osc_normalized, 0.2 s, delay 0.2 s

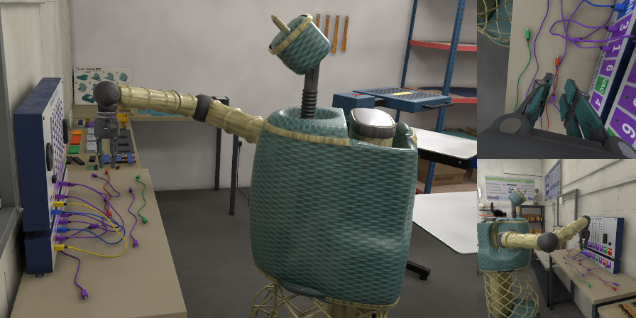R 709 -103 180, -4 11 -99, 94 33 0, 24. Base. Camera 46 1353 694, 14 -95 -30, -99 -16 5

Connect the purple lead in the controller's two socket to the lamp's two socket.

[-0.002, 0.009, -0.300, -0.003, -0.003, 0.022, 0.57, 0.000, 0.000, 0.000]
